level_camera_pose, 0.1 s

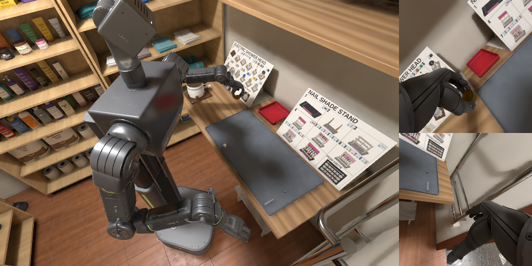R 40 787 205, 0 100 0, 96 0 -27, 81, tips 13 -10 103, 18 89 104, 3 90 105, -11 90 102, -24 88 86. L 144 755 921, 0 100 -1, -94 0 -34, 23, tips 13 -22 104, 20 -57 105, 5 -58 105, -8 -36 47, -19 -35 43. Base. Camera 925, -8 75 65, 99 11 0
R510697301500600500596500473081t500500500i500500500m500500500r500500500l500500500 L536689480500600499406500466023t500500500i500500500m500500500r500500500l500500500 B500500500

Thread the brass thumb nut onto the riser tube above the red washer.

L522686497500600501418501443008t500492498i499504499m500504499l500500501
